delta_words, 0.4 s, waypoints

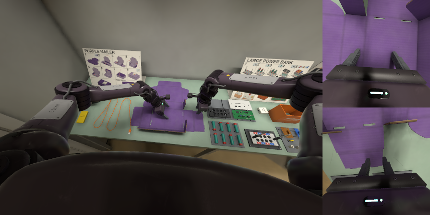R 250 638 368, 0 100 1, 9 -1 100, 34. L 44 679 378, 54 84 -5, -9 0 -100, 89. Base. Head 6 58. Camera 697, 0 85 52, 100 0 0

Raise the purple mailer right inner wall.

R right 59 down 34 near 58 tipaway 0 L left 1 down 13 near 5 tipleft 1 open 1 B500500500 E500500
